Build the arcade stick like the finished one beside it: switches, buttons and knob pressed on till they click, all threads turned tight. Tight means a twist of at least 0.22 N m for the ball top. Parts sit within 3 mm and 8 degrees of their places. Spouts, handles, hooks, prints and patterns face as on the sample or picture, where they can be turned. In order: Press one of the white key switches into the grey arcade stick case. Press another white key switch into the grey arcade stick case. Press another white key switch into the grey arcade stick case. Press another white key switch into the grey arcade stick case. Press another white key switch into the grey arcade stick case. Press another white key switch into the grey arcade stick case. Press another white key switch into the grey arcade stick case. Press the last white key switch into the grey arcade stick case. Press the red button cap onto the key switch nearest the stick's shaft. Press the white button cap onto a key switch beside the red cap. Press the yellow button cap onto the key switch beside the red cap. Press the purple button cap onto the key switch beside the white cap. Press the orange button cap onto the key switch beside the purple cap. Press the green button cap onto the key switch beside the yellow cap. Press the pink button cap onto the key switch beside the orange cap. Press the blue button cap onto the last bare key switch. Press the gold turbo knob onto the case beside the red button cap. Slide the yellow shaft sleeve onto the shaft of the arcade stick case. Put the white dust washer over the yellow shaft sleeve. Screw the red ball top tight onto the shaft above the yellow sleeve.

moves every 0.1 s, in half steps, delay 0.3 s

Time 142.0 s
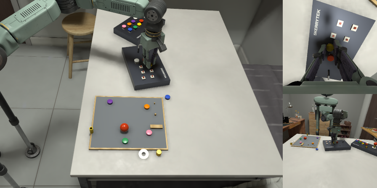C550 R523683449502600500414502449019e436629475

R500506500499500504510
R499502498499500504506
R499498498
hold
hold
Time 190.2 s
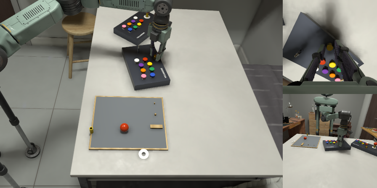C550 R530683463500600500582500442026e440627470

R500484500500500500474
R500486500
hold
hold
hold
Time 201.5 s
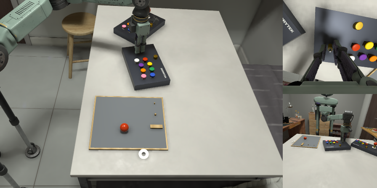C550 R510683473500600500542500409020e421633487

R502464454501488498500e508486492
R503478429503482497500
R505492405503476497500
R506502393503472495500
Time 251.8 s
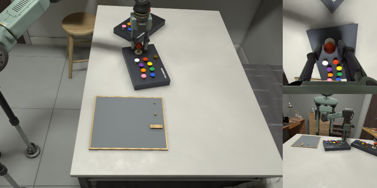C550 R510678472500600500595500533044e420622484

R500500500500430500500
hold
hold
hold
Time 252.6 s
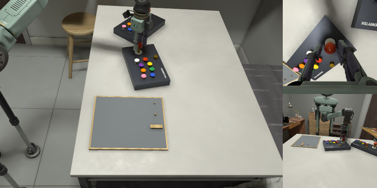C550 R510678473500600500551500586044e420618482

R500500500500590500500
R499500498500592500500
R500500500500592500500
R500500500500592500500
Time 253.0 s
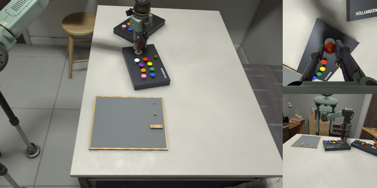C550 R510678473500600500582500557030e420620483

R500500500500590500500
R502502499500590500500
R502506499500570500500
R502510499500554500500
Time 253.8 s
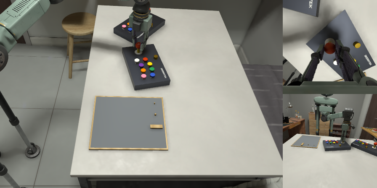C550 R510678473500600501585500447029e421625485

R504510499498566501500
R503510497498562501500
R503510497499548498500
R503510497499534498500
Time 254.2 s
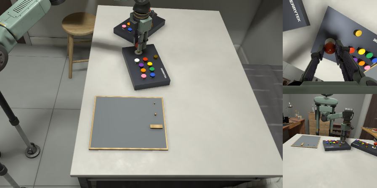C550 R510678473500600500557501417029e421627485

R503510497498524501500
R503510497498522501500
R503510497498522501500
R503510497498526501500
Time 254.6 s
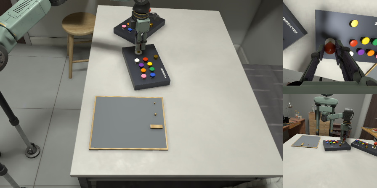C550 R510678473500600501532501405029e421628485

R503510497498540501500
R503510497498554501500
R503510497498564499500
R503510497498566499500
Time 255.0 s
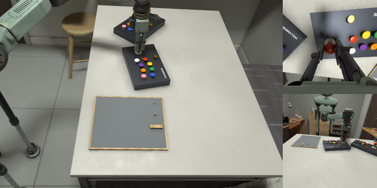C550 R510678473500600501511501401029e421629485

R503510497498566501500
R503510495498566501500
R503510495498568501500
R503510495498566501500
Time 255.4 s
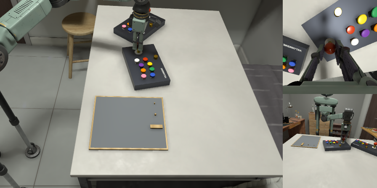C550 R510678473500600501467501406029e421630486

R503508495498566501500
R503508495498568501500
R503508495498566501500
R503508495498562501500
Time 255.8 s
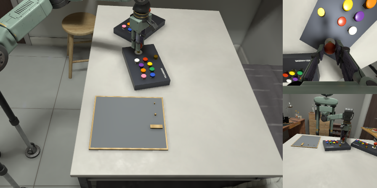C550 R510678473500600501427501431029e422631486

R500502500500498500500
hold
R500500500500478500490
hold
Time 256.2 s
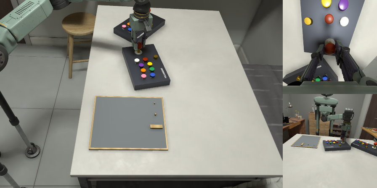C550 R510679473500600500410500457029e422632486

hold
R500500500500500500510
R500500500500500500508
hold
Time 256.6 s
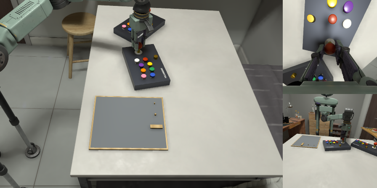C550 R510679473500600500414500449029e422632486

hold
R501500502500500500482
hold
R500502500
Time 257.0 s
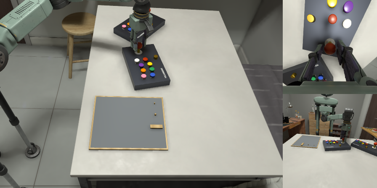C550 R510679473500600500414501449039e422632486

hold
hold
hold
hold
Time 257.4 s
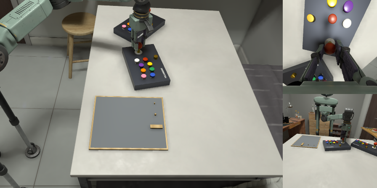C550 R510678473500600500414500449030e422632486

R500504500500502500500
R500508500500506500490
R500510500500514500500
R500510500500524500500
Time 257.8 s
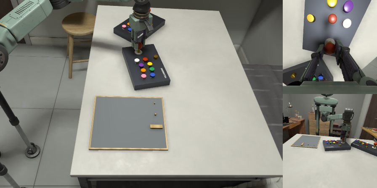C550 R510678473500600500414501449029e422632486

R500510500500530500500
R500510500500532500500
R500510500500532500500
R500510500500530500500
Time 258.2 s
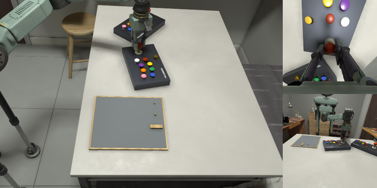C550 R510678473501600500408501462029e422632486

R500510500500522500500
hold
hold
R500510500500510500500
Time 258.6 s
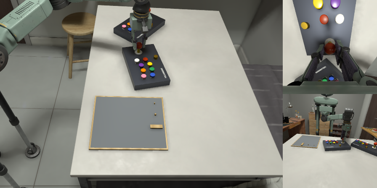C550 R510679473501600500402501480029e422633486

R500510500500518500500
R500510500500522500500
R500510500500520500500
R500510500500514500500
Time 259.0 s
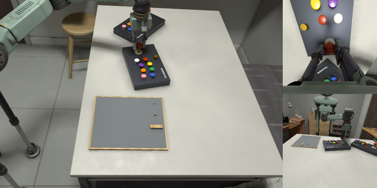C550 R510679473501600500401501486029e422633486

hold
hold
R501506502
R501502502500504500515
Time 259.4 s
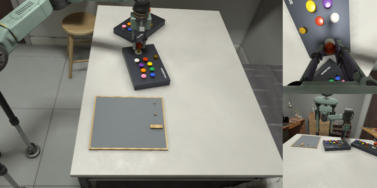C550 R510679473501600500400501494029e422633486

hold
hold
hold
hold
hold
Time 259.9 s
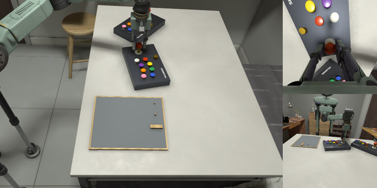C550 R510679473501600500400501495041e422633486

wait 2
R499492498
R499484498
R499468498
R498454499500500500536
R493442498
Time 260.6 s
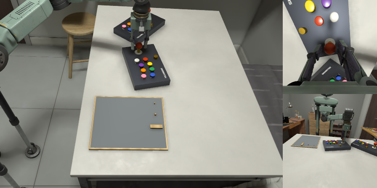C550 R510678473501600500400501496044e422632486

R486440495
R483440492
R478440489
R478442489
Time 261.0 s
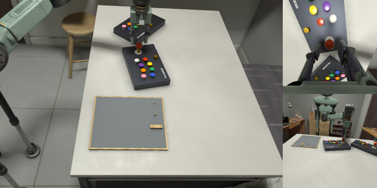C550 R509668473501600500400501496054e421627485

R480450489
R488462493
R493476496
hold
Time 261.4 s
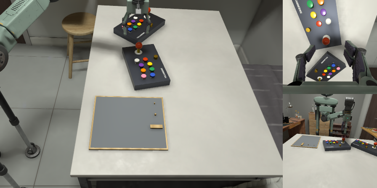C550 R505656471501600500400501496080e419621484

R500498500
hold
R500500500
hold
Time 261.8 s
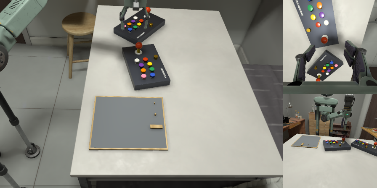C550 R503651470501600500400501496080e418619484

hold
hold
hold
hold
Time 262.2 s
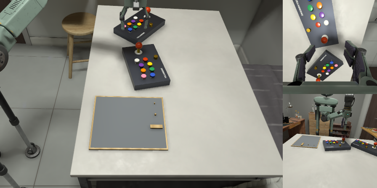C550 R503651470501600500400501496080e419619484

hold
hold
hold
hold
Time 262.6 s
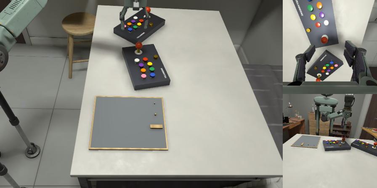C550 R503651470501600500400501496080e419619484

done
